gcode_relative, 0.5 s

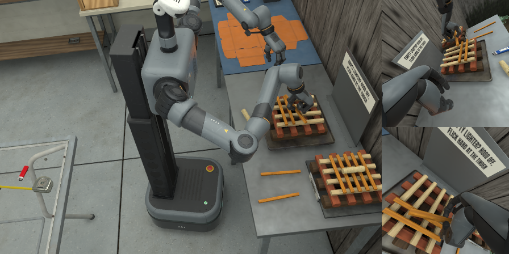R 553 -22 984, -27 -10 -96, 95 12 -28, 0, tips 17 34 107, 25 57 109, 6 45 63, -13 42 57. L 464 266 1004, 1 0 -100, -77 63 -1, 25, tips 17 -26 124, 25 -67 125, 6 -68 124, -13 -40 67. Base. Camera 350 -1026 2100, -15 61 -77, 99 14 -9

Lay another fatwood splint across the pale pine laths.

T1 G91 G1 X11.2 Y50.1 Z-36.7 A-2.8 B1.7 C-13.8 S0.1
T2 G91 G1 X0.0 Y0.0 Z0.0 A0.0 B0.0 C0.0 S24.9
